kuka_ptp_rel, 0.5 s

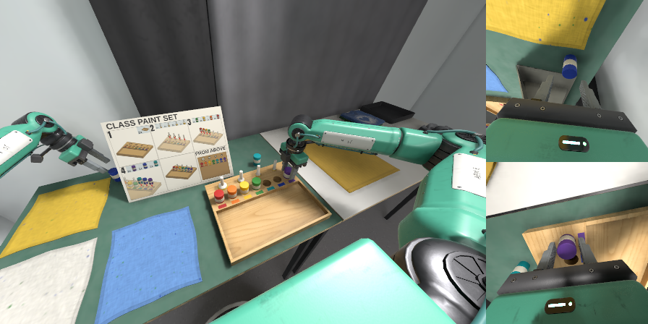R joints 87 73 -92 115 -93 86 132, 500 -394 52, 1 0 -100, -100 0 -1, 45. L joints 87 33 -83 48 -72 85 104, 786 291 94, 1 -41 -91, 100 1 1, 54. Torso joints 573. Base. Camera 133 -33 532, 69 -29 -66, -39 -92 0

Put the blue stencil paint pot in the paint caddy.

R: PTP_REL {A1 0.94, A2 0.17, A3 0.88, A4 0.32, A5 1.01, A6 1.51, A7 0.08}
R: GRIP(46.9)
L: PTP_REL {A1 0.00, A2 0.03, A3 0.00, A4 0.06, A5 0.00, A6 -0.01, A7 0.02}
